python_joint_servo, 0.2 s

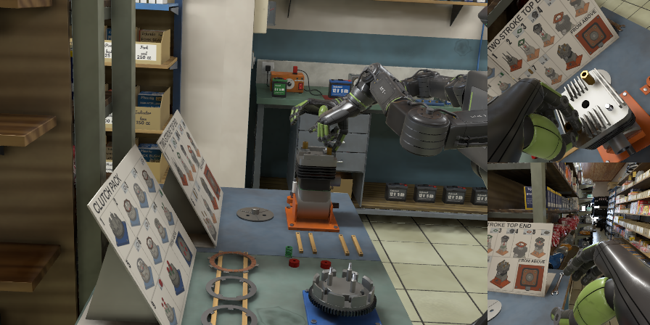R joints 59 84 -72 108 -165 0 -74, 539 -322 215, 48 62 -62, 86 -17 49, 47, tips 15 16 124, 21 78 126, 4 78 126, -13 78 122, -28 80 109. L joints 86 23 -74 106 55 -96 73, 496 22 224, -2 0 -100, -100 5 2, 0, tips 12 -38 123, 24 -46 121, 7 -44 71, -10 -40 63, -21 -39 57. Torso joints 462. Base. Camera 733 1591 611, 0 -96 -27, -100 -1 5
right.servo_j([1.021, 1.466, -1.253, 1.881, -2.877, 0.003, -1.289])
right.gripper.move(0.047)
right.move_thumb(0.015, 0.016, 0.124)
right.move_index(0.021, 0.078, 0.126)
right.move_middle(0.004, 0.078, 0.126)
right.move_ring(-0.013, 0.078, 0.122)
right.move_little(-0.028, 0.080, 0.109)
left.servo_j([1.501, 0.396, -1.290, 1.854, 0.955, -1.680, 1.281])
left.gripper.move(0.000)
left.move_thumb(0.012, -0.038, 0.123)
left.move_index(0.024, -0.046, 0.121)
left.move_middle(0.007, -0.044, 0.071)
left.move_ring(-0.010, -0.040, 0.063)
left.move_little(-0.021, -0.039, 0.057)
torso.move(0.462)
base.move(0.000, 0.000, 0.000)

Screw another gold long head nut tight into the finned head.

right.servo_j([1.033, 1.460, -1.267, 1.872, -2.877, 0.001, -1.289])
right.move_index(0.021, 0.077, 0.126)
left.servo_j([1.474, 0.510, -1.251, 1.830, 1.124, -1.383, 0.747])
left.gripper.move(0.001)
left.move_thumb(0.017, -0.055, 0.116)
left.move_index(0.020, -0.039, 0.118)
left.move_middle(0.007, -0.044, 0.068)
left.move_ring(-0.010, -0.040, 0.060)
left.move_little(-0.020, -0.039, 0.055)
